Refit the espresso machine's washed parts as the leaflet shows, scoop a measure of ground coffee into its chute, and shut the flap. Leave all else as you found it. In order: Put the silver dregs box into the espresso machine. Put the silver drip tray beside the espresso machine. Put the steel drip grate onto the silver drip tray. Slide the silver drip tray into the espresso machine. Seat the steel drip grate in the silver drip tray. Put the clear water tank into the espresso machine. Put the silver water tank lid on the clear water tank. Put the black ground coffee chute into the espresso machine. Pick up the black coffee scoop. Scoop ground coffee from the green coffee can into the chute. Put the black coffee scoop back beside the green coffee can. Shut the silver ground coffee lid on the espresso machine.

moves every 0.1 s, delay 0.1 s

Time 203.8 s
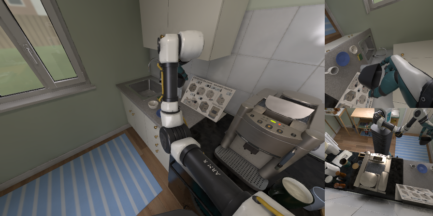C537 R518549387540577550431489571058t515497624i515596625m506545563r489542556l478542551e509582313

B498499494
B497499483
B495499469
B493499458
B491499447
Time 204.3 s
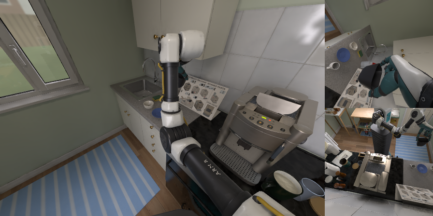C538 R518549386539577550430490571058t515497624i515596625m506545563r489542556l478542551e508582313

B489499439
Rt501510501r500501500 B488498432
B487498425
B486498420
B486498419
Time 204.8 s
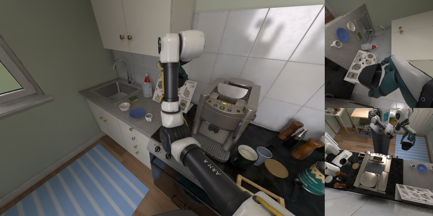C537 R518549386539577550430489571058t516497624i515596625m506545563r490543556l478542551e507582314

B486498421
B486498423
B487498425
B489498432
B489499438
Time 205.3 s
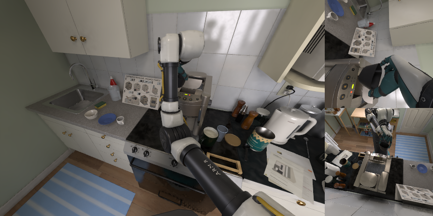C537 R518549387539577550430489571058t516497624i515596625m506545563r490543556l478542551e507582314

B491499449
B493499459
B495499470
B497499482
hold
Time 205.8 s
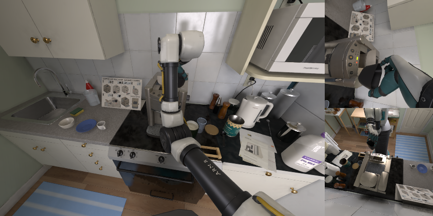C537 R518549387539577550430489571058t516497624i515596625m506545563r490543556l478542551e509582314

hold
hold
hold
hold
hold
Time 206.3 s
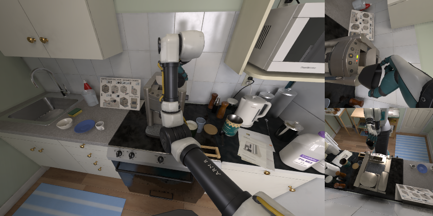C537 R518549387539577550430489571058t516497624i515596625m506545563r490543556l478542551e510582313

hold
hold
R493499507499494498500
R487500514498488497500
R484501519497484496500
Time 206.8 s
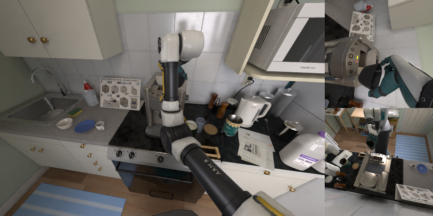C537 R517550389538577551427491567058t516497624i515596625m506545563r490543556l478542551e510581314

R483502520497482496500
R483503520497481497500t499510501i500491501
R482504518497481498500
R483504517497481500500
R483504515497481501500
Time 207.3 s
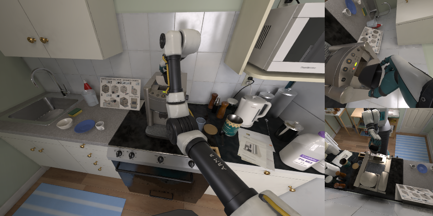C537 R508552399525578557409499542058t515497624i515596625m506545563r490543556l478542551e515575317

R485504513497481502500
R486504510497483502500
R491501505498489502500
hold
hold
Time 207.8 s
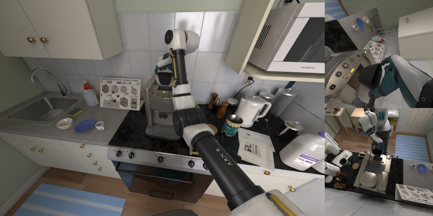C537 R501555404509582557402498518058t515497624i515596625m506545563r490543556l478542551e521569320

R499498498
hold
hold
R499498499500499500500
hold
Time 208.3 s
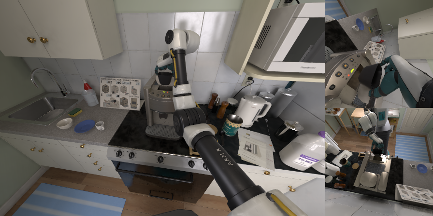C537 R501555405508582557402498518058t515497624i515596625m506545563r490543556l478542551e521569320

R499498498
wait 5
R499498497
hold
hold
hold
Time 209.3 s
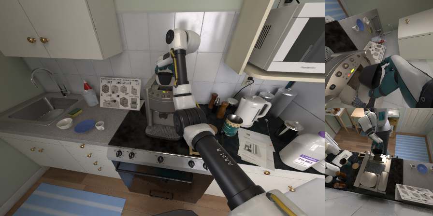C537 R501555404508582557401498517058t515497624i515596625m506545563r490543556l478542551e522569320

R499506504501500501500
R500515510
R501523514
R501524513500500501500
R501522508
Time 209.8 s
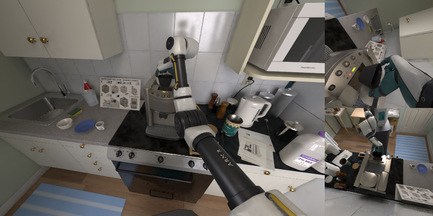C537 R502561409507582557401497517058t515497624i515596625m506545563r490543556l478542551e523571320

R500520503
R499517499
R498516498
R498516498
R499516498
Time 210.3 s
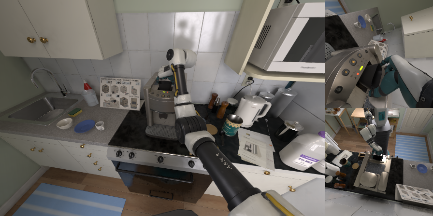C537 R502572411506582557401496517058t515497624i515596625m506545563r490543556l478542551e524578319

R499515498
R500514499
R499509499
hold
Rt503510501
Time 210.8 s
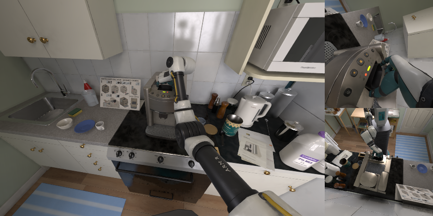C537 R502578411506581558401496517058t513497624i515596625m506545563r490543556l478542551e524583318

hold
Rt505510502
Rt502505501i500496501
Rt499500500i500501500
Rt499498500i500502500
Rt500496500i500504500
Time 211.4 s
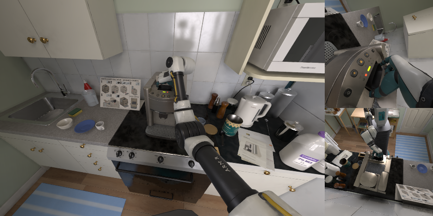C537 R502578411507582557401496517060t512496624i515598625m506545563r490543556l478542551e524583318

Rt502494499i500506499m500499503r500499502l500499501
Rt503494499i500504499m500499506r501497503l501497503
Rt504495499m500500507r500499505l500499504
Rt504497499m500500506r500499503l501499503
Rt504498499m500500505r500500502l501500505
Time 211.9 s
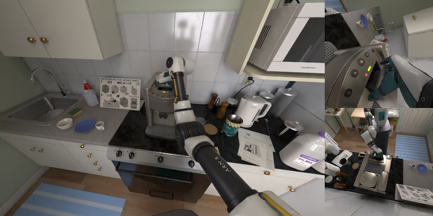C537 R502579411506582557401496517070t513489623i515603624m506544569r490541560l478540554e524583317

Rt504499500m500500504r500501504
Rt504500500r500501504l500500504
Rt504502501r500500502l500500502
Rt504503501r500499501
R499499498t504504501r500499501
Rt504505501
Rt504505501r500499501
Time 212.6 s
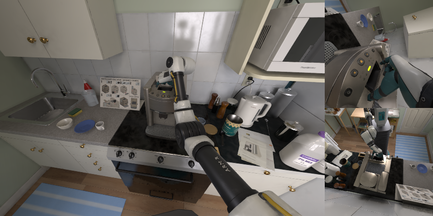C537 R502578411507582557401496517069t515489623i515603624m506544574r490541565l478539559e524583318

hold
Rr500500501
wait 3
Rt504502500
hold
hold
Rt504502501
hold
Rt504503501
Rt504503501
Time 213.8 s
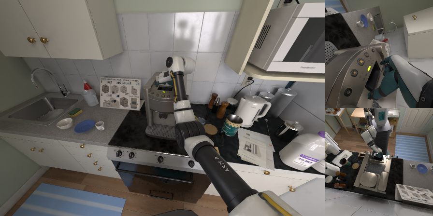C537 R502578411507582557401497517067t515492623i515603624m506544574r490540566l478539559e524583318

Rt504502500
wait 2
Rt504502501
Rt504503501
hold
Rt504503500
Rt504502500
hold
Rt504502501
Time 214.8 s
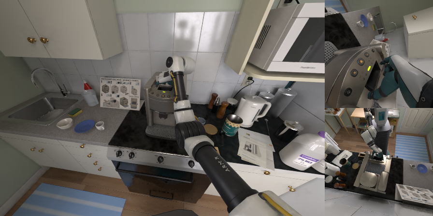C537 R502578411507582557401497517066t515493623i515603624m506544574r490540566l478539559e524583318

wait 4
Rt504502500
hold
hold
hold
Rt503501500
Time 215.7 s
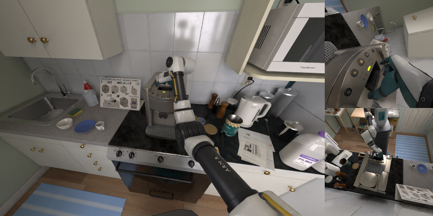C537 R502578411507582557401497517066t515493623i515603624m506544574r490540566l478539559e524583318

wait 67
R498489495t502507503i500494501
R497478490t500518502i500484501
R496469486t499515501i500485501
R497470483501501500500t499508499i500488500
R501475482501504500500t499506499i500488500
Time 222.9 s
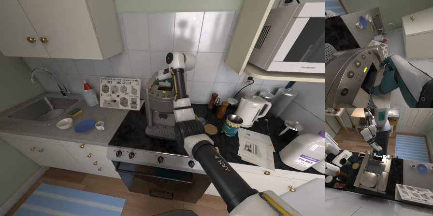C537 R501572408507582557401496517045t516507625i515589625m506544574r490540566l478539559e523581318

R507482483501508501500t500510500i500489500
R516489482502515502500t500511500i500488500
R523493481502520503500t500510500i500490500
R526497479502522505500t500509500i500494500
R527498478502523506500t500500499i500497499
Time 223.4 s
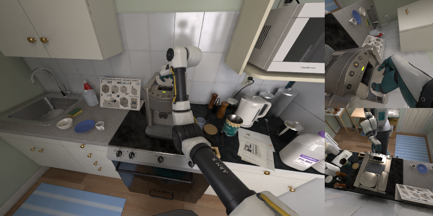C537 R508564400515580558406493534024t515519625i515572626m506544574r490540566l478539559e521585316

R526501477502523507500t501510498i502487497m500500498r500500498l500500499
R525502477503523508500t500503499i500495499m500500501r500500499l501500500
R525505477503522508500t501511498i501491498m500500498r500500498l501500498
R525506477502522509500t500497501i499505502m500500501r500500501l500500501
R524508478502522509500t499497501i499506501m500500501
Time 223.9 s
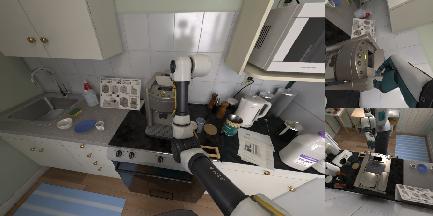C537 R522566389526581553428479566009t516529623i516562624m506544573r490540565l479539559e520597310

R524509478502522510500
R523511479503521510500i499503500
R523512479503521510500
R522514481503521510500
R521516482503521510500
